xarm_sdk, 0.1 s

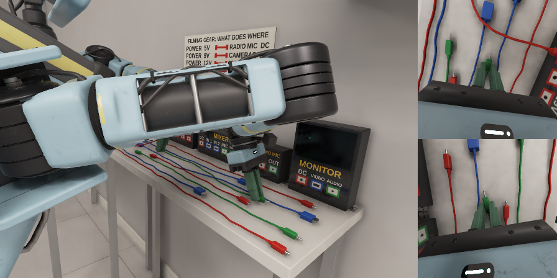R 517 -270 15, 6 -37 -93, -99 -16 0, 11. L 528 203 15, -3 37 -93, 100 9 0, 11. Base. Camera 17 -624 309, 66 71 -25, 74 -67 5
right.set_servo_cartesian([517.4, -270.2, 15.1, 179.7, -21.8, -80.5])
right.set_gripper_position(83)
left.set_servo_cartesian([528.5, 203.3, 14.9, -179.9, -21.9, 94.9])
left.set_gripper_position(83)
base.move(0.0, 0.0, 0.0)

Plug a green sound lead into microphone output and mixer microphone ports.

right.set_servo_cartesian([521.8, -269.7, 38.5, 179.6, -21.8, -79.5])
right.set_gripper_position(0)
left.set_servo_cartesian([531.5, 203.2, 36.2, -179.8, -22.0, 93.4])
left.set_gripper_position(0)
